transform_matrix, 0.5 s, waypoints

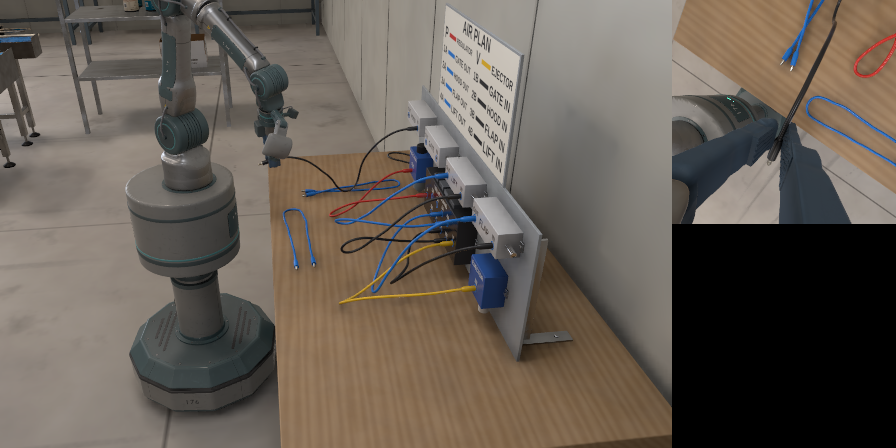R 327 -194 952, -2 19 -98, 38 -91 -18, 10. Base. Camera 487 -1783 1663, 1 87 -50, 100 -1 -1
matrix: 0.926 0.377 -0.024 0.327 0.374 -0.908 0.186 -0.194 0.048 -0.181 -0.982 0.952; gripper: 0.010
base: 0.000 0.000 0.000

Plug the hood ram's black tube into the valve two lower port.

matrix: 0.491 0.864 -0.105 0.397 0.871 -0.489 0.047 -0.230 -0.011 -0.115 -0.993 1.036; gripper: 0.000
